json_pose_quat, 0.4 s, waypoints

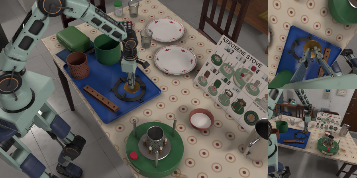R 420 344 901, 1 1 -100, 12 -99 -1, 15. Base. Camera 803 -515 1958, -26 60 -76, 93 38 -2
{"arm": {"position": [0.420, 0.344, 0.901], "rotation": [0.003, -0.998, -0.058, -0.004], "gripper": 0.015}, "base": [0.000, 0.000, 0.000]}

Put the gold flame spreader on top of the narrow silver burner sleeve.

{"arm": {"position": [0.511, 0.237, 0.952], "rotation": [0.001, -0.998, -0.058, -0.004], "gripper": 0.009}}
